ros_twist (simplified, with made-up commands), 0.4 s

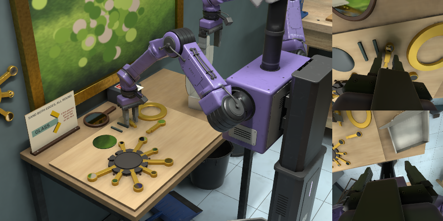R 350 -80 333, 0 0 -100, 0 -100 0, 94. L 561 176 36, 0 0 -100, -30 -95 0, 32. Base. Camera -540 1318 1035, 53 -67 -52, -78 -62 -1

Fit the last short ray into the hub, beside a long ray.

right_twist: {linear: {x: 0.000, y: 0.000, z: 0.000}, angular: {x: 0.00, y: 0.00, z: 0.00}}
right_gripper: {position: 0.094}
left_twist: {linear: {x: 0.000, y: 0.001, z: -0.002}, angular: {x: 0.00, y: 0.00, z: 0.00}}
left_gripper: {position: 0.032}
cmd_vel: {linear: {x: 0.000, y: 0.000}, angular: {z: 0.000}}
